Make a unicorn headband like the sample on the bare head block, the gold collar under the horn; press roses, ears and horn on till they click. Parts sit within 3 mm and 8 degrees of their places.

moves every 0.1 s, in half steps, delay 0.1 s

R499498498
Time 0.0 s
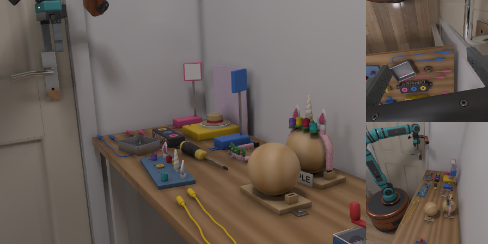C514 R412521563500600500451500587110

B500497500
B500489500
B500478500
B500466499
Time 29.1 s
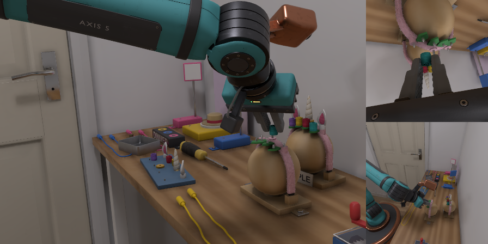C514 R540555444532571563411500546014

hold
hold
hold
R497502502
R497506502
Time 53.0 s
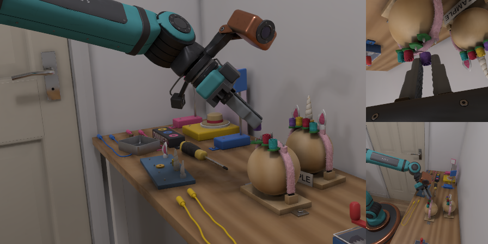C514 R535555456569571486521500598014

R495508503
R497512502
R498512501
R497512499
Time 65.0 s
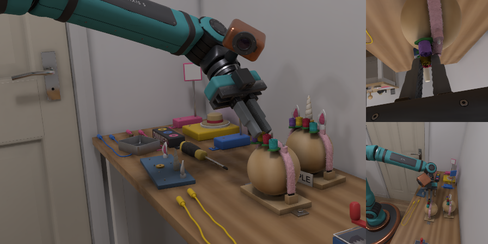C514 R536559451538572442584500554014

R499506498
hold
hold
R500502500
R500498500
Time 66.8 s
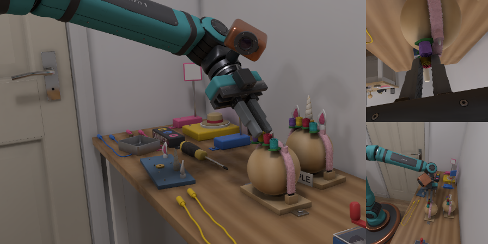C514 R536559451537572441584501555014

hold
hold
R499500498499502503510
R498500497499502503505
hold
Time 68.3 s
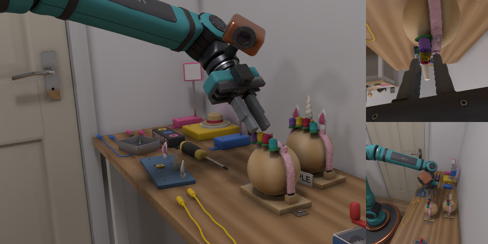C514 R534557453537572441583502555019

R442520546503462501500
R437530549504458502500
R433532551504456502500
R433532551504456502500
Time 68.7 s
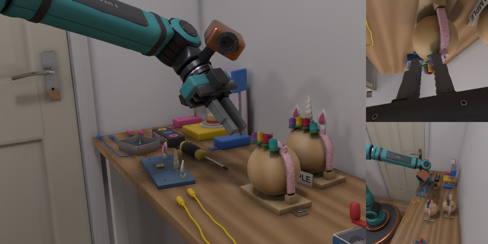C514 R524560462549573452568502573019

R432532552504456502500
R433532554504456502500
R433532554504456502500
R432532552504456502500
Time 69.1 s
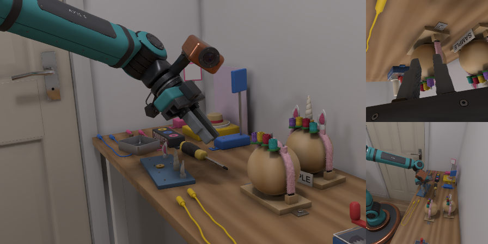C514 R512566472559574468545502589019

R433532551504456502500
R439530545504460502500
R455532534504470502500
R473532520501482502500
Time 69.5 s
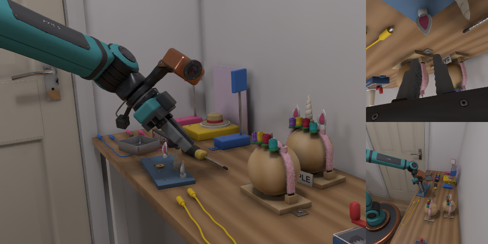C514 R500572481565575486521501598019

R487524509501492502500
hold
hold
hold
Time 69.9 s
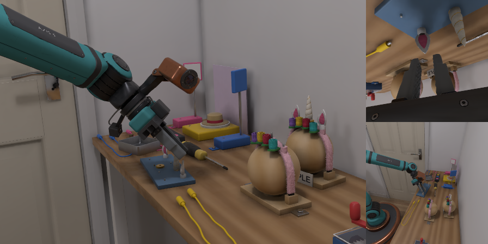C514 R498576482565575490515500599019

hold
R499506498500502500513
R499516498
R499526498
R499528498
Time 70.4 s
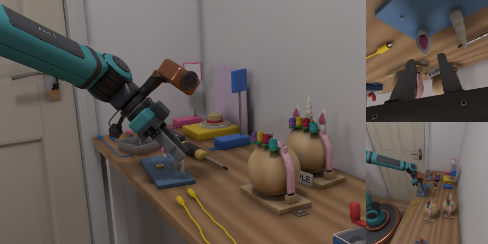C514 R498578482565575489516500599032

R499524498
R500520500
R499516498
R499512498
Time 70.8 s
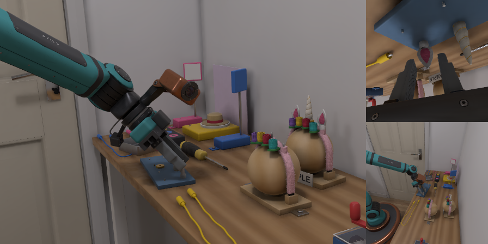C514 R498583482565575489516500599032

hold
hold
hold
R499498498502502499468
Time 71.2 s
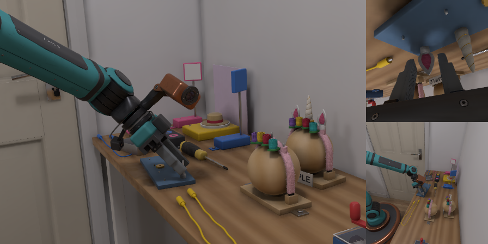C514 R498585482565575489516500599032

hold
hold
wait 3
R507478496500496500500
R517460489500492500500
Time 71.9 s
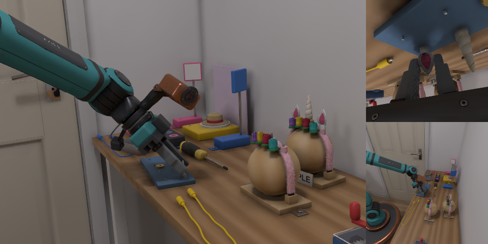C514 R498585482565575489517500599021

R539444476500484500500
R560438463500476500500
R576432455502470499500
R581428452502468499500
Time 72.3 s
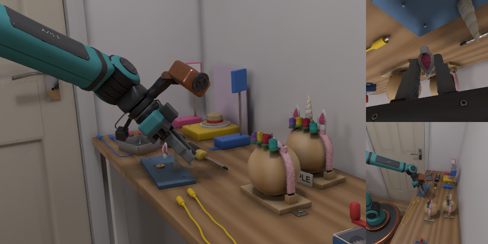C514 R504577479565576495508500600021

R584428449501468497500
R584428449501466497500
R584428449501466497500
R582426450501466497500
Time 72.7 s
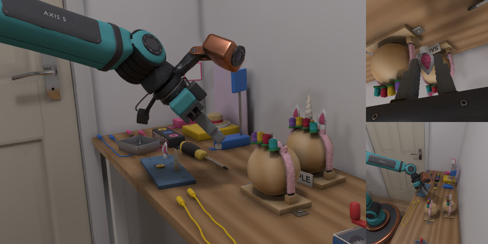C514 R519564471564576508487500599021

R579430453501468497500
R571440458501472497500
R551472469499480498500
R528502481499488498500
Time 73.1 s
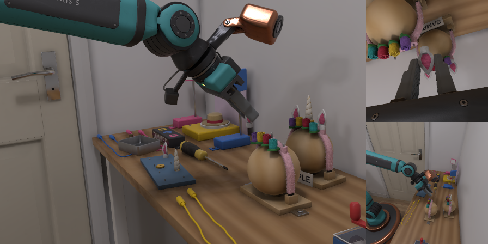C514 R534552462562575522467499595021

R509514492
hold
R497500499
hold
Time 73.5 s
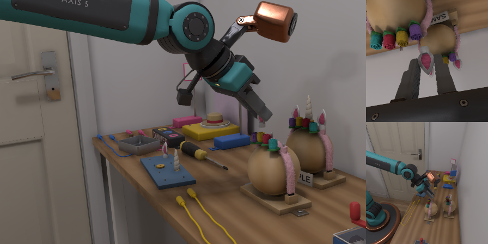C514 R538553460561575525463500593021

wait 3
R497498499
hold
hold
R497504502
R497508502
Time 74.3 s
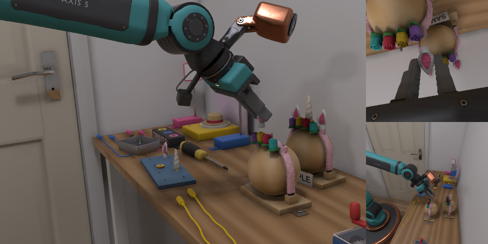C514 R538553460561575525463500593021

R497512502
R497510499
R497510499
R499510498
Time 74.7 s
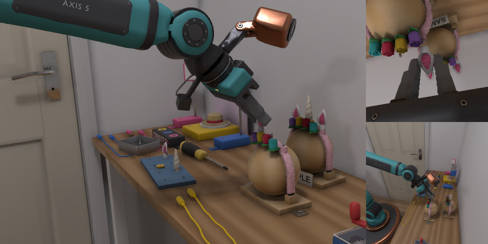C514 R537555460561575525463500593021

R499508498
R499508498
R497506499
R497504499
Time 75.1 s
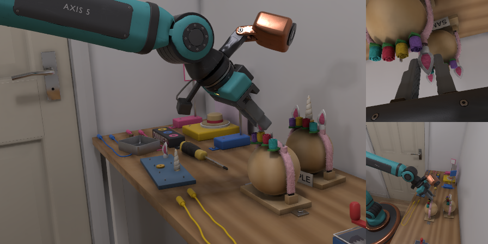C514 R537557460561575525463500593021

R497502499
hold
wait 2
R500500500
R501502502
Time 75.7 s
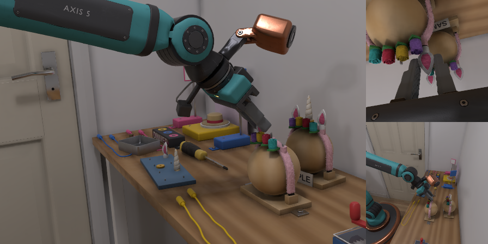C514 R537558460561575525463500593021

R501504502
R500504500
R499506498
hold
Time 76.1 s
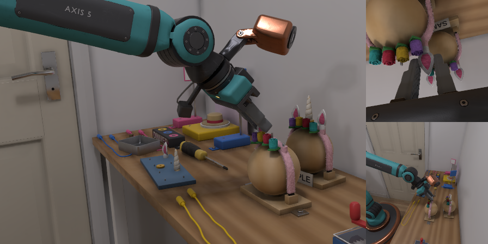C514 R538558461561575525463500593021

R500504500
R500502500
R500498500
R498494501
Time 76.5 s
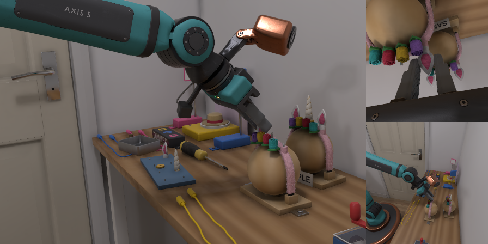C514 R538558460561575525463500593021

R498492501
R497490499
hold
hold
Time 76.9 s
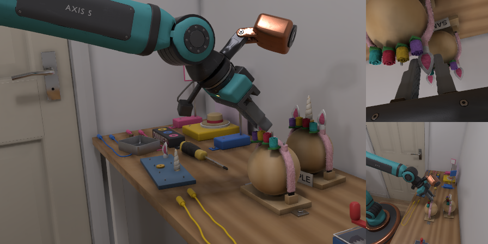C514 R538558461561575525463500593021

hold
R500498500499500503500
R500502500499500506500
R497504499
R497506499
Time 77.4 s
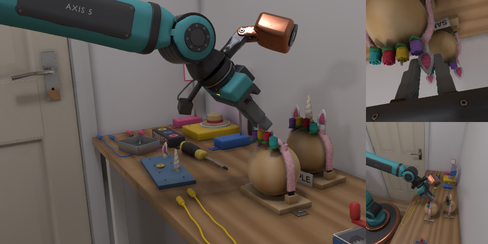C514 R538558461560576524463500593021

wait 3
R500500500500500500510
R500500500500500500506
hold
hold
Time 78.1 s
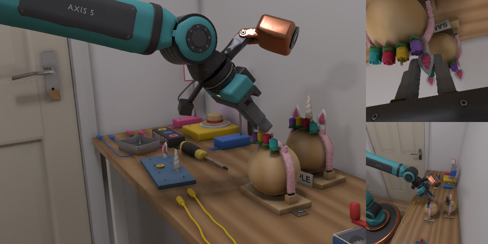C514 R538558461559577524463500593021

hold
R497498499
hold
hold
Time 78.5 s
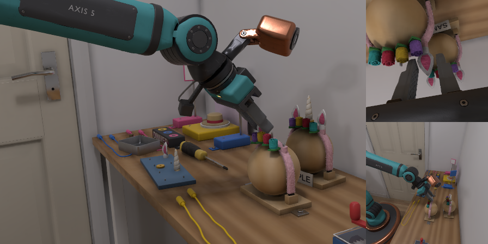C514 R538559461559577524463500593027

hold
hold
R490480499
R478466503500498500500
R458474528500496500500
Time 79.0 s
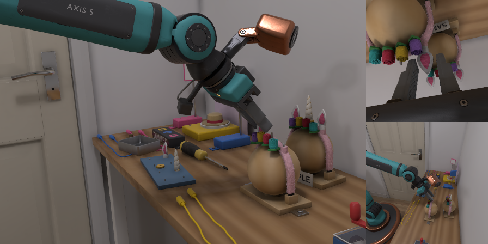C514 R537557461559577524463500593027

R443498559500496500500
R432520586500494500500
R426528595500492500500
R422530597500492500500
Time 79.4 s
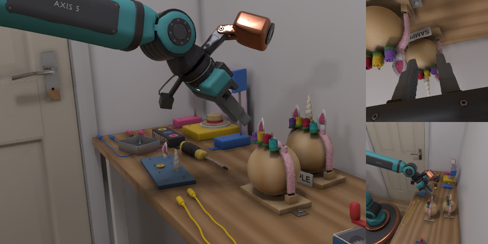C514 R527557471559577526460500592027

R421530598502492499500
R422530599502492499500
R422530599503492501500
R422530599501492502500
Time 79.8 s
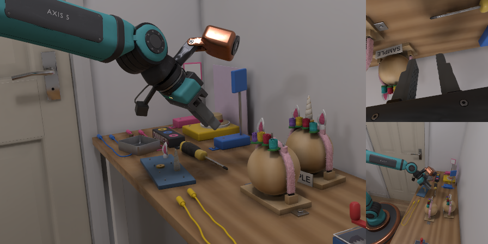C514 R513563489558576528456500590027

R422530599501492502500
R420530601500492500500
R421530598502492499500
R424530596502492499500
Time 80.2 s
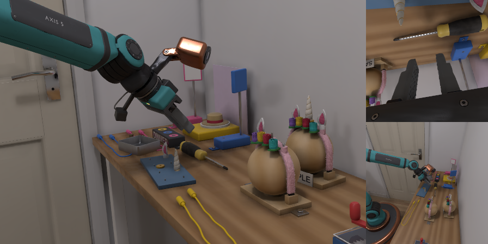C514 R499568507557576531452501588027

R432528586501492502500
R450532562501494502500
R469532537
R486522514
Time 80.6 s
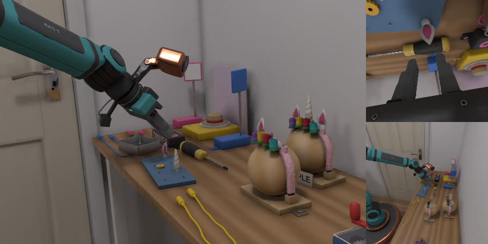C514 R488574521556576533448500586027

hold
hold
hold
hold
hold
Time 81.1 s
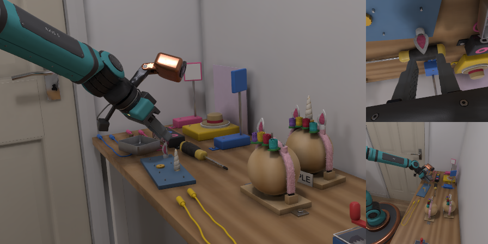C514 R487577523556576534448500585027

R501498497
hold
R501498497
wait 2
R499506496499500498505
R501514494
R499524496
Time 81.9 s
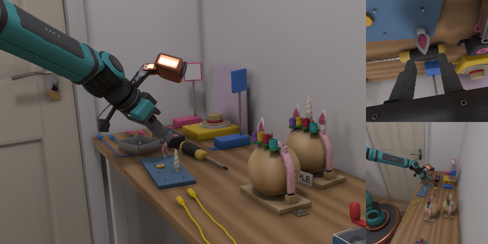C514 R487577522556576534448500585032

R501526497
R499524498
R499522498
R499516498
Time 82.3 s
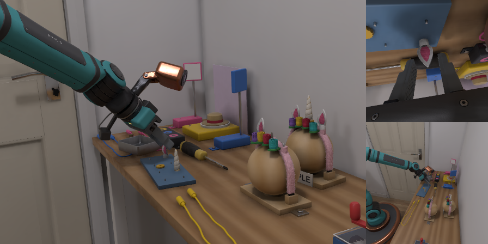C514 R487582522556576534448501585032

R499510498
hold
hold
R499498498
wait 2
R499498498502500499468
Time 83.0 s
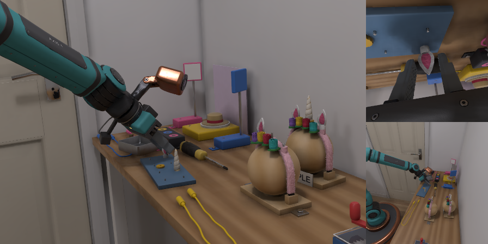C514 R487584522556576533448501585032

hold
hold
hold
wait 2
R505480489
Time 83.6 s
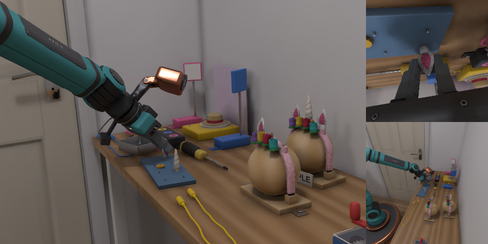C514 R487585522556575534448500585021

R515462478
R531448453500502500500
R547444430
R560444413500504500500
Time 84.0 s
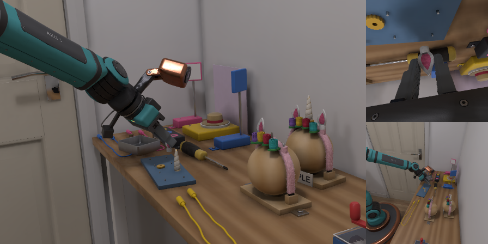C514 R491578517556575534448500586021

R565442407500506500500
R567444405
R565442407499506498500
R565442407
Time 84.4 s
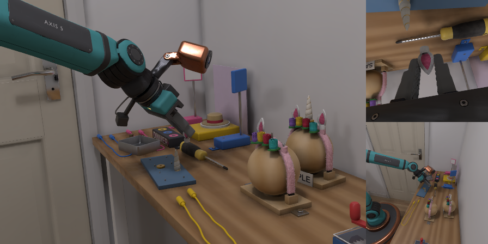C514 R503569501557576533450500587021

R567440405499506498500
R567442405
R567444405499506498500
R565442407499506498500
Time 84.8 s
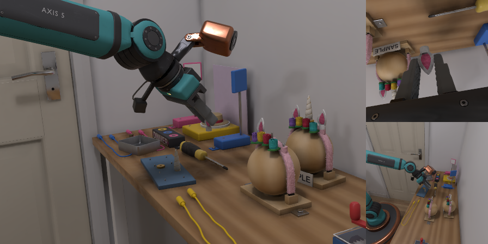C514 R515558484558576531453500588021

R565442407499506498500
R567442405499506498500
R567444405
R567444405500506500500
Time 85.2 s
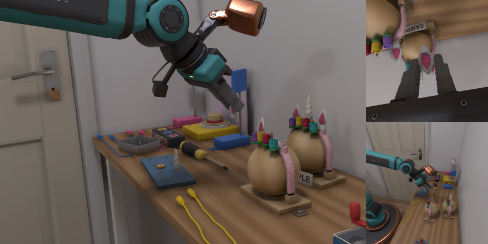C514 R527548467559575529455500590021

R567448405500506500500
R568458403499506498500
R565476407499506498500
R547522430499506498500
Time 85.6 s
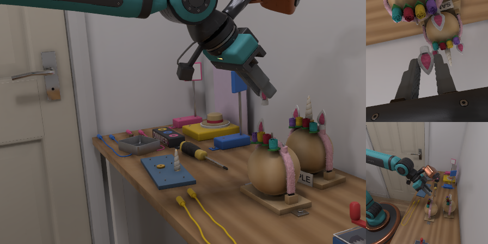C514 R540540450560575528458500591021

R527562461499506498500
R508578487
R501562497
R497534499
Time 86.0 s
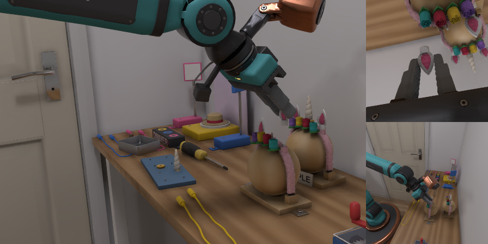C514 R545550443561575525461501592021

hold
R497500499
hold
hold
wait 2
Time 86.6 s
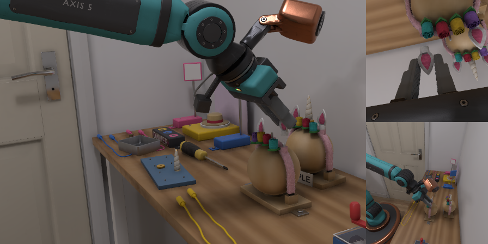C514 R545553443561575525461501592021

R497498502
hold
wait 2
R496502501501500502500
R496506501501498502500
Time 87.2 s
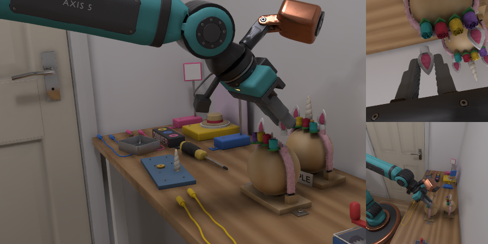C514 R545553444561575525461501592021

R496510501
R497512499
R497512499
R497510499
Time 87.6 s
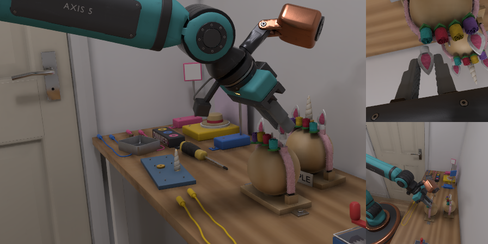C514 R544555444560575526460500592021

R498508501
R498506501
R500504500
R499504498
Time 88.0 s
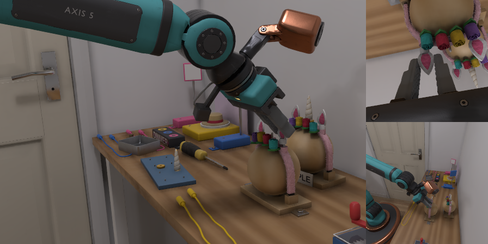C514 R544557444560575526460500592021

hold
hold
hold
R499498498
R500492500
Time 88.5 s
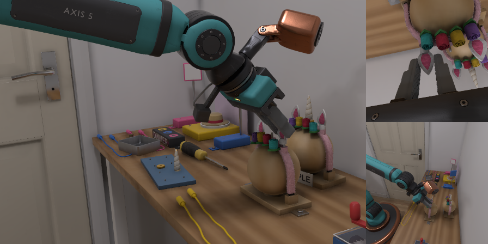C514 R544557444560575526460500592021

hold
R501492502
hold
R500498500
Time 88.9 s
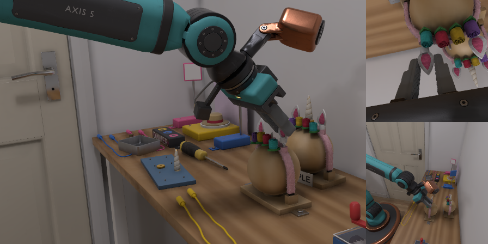C514 R545556444560576526460500592021

R497502499
R497504499
R497506499
hold
